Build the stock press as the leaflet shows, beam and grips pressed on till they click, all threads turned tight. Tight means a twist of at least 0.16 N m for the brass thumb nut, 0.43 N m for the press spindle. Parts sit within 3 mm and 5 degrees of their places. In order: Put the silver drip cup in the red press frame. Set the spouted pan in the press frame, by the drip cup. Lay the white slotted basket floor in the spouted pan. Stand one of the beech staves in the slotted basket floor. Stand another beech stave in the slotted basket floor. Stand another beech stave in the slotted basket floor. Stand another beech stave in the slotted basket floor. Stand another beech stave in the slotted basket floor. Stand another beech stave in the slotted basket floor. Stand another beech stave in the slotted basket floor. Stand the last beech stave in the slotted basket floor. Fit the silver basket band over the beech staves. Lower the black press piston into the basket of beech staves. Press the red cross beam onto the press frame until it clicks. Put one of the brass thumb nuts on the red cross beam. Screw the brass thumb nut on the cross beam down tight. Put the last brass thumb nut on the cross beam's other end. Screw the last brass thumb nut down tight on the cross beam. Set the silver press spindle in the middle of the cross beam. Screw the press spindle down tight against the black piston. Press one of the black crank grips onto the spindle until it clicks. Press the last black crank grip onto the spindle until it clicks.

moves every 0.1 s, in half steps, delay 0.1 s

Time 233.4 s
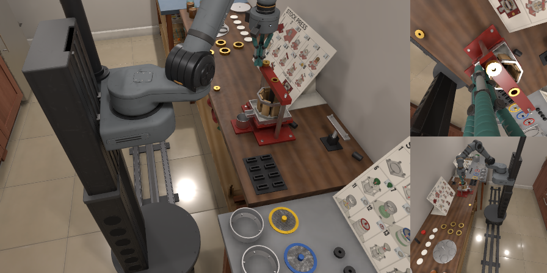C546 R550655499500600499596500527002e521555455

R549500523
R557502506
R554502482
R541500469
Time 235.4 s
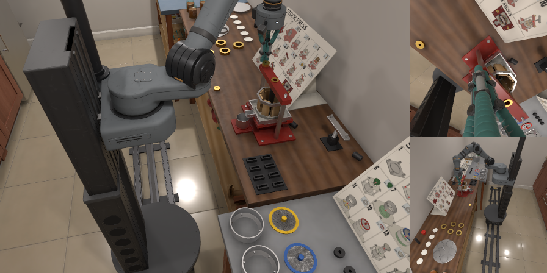C546 R558655504501600500596499527002e524559461

R507500519500500500540
R503502515500500497540
R502500507500500497540
R501498498500500500537
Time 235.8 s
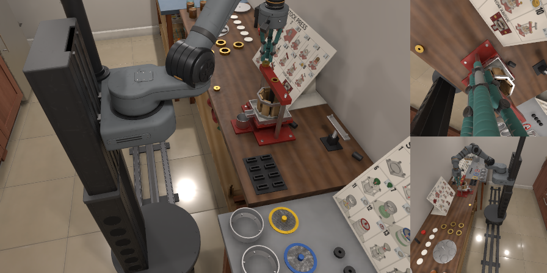C546 R560656507501600500596499527022e526561463

hold
hold
hold
R500500497
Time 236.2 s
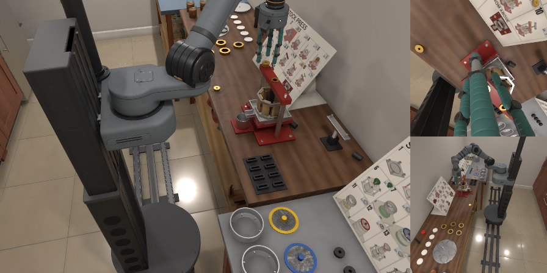C546 R560655507501600500596499527055e526561463

R498500490
R493500474
R489500460500500500496
R488498459
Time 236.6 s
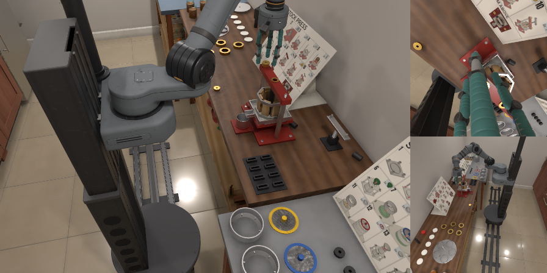C546 R559655503501600500596499527054e525560461

R491498467
R494500482
hold
R500500500
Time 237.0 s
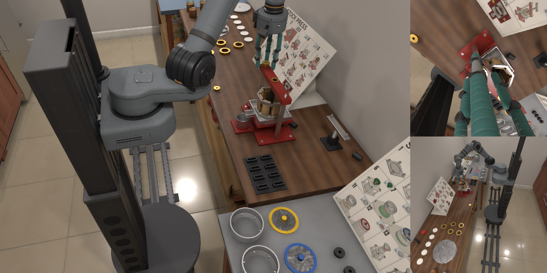C546 R558655497501600500596499527050e524556456

R502500501500500500470
hold
hold
hold
